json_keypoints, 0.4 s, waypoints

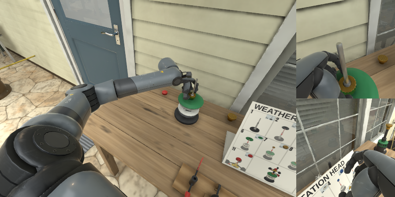R 595 -324 1083, 46 33 -82, 48 -87 -9, 25, tips 17 18 108, 26 74 109, 6 44 75, -13 40 67. L 674 173 915, -8 -46 -89, -100 4 7, 28, tips 17 -16 107, 27 -77 110, 6 -44 74, -13 -40 66. Base. Head 36 44. Camera 116 48 1403, 58 42 -69, 58 -81 0
{"right": {"points": [539.8, -363.8, 1181.5, 584.0, -304.2, 1084.6, 605.4, -343.0, 1080.7], "thumb": [17.3, 18.1, 108.1], "index": [26.5, 74.3, 109.2], "middle": [5.6, 44.0, 74.9], "ring": [-13.1, 40.2, 66.7]}, "left": {"points": [683.0, 227.6, 1021.8, 649.7, 173.9, 917.1, 697.4, 171.8, 913.9], "thumb": [17.4, -15.9, 107.5], "index": [26.7, -76.5, 109.6], "middle": [5.6, -43.9, 74.0], "ring": [-13.1, -40.5, 66.1]}, "base": [0.0, 0.0, 0.000], "head": [0.622, 0.768]}

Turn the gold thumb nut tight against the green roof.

{"right": {"points": [540.2, -364.3, 1180.8, 584.3, -304.5, 1083.9, 605.8, -343.7, 1080.0], "thumb": [17.4, 18.2, 108.1], "index": [26.6, 74.3, 109.1], "middle": [5.6, 43.7, 74.6], "ring": [-13.3, 40.6, 66.4]}, "left": {"points": [643.1, 218.8, 1030.3, 653.8, 156.1, 925.8, 691.1, 185.7, 922.7], "thumb": [17.2, -15.7, 107.3], "index": [27.0, -76.6, 109.5], "middle": [5.6, -43.9, 75.0], "ring": [-13.2, -40.6, 66.3]}, "base": [0.0, 0.0, -0.001]}
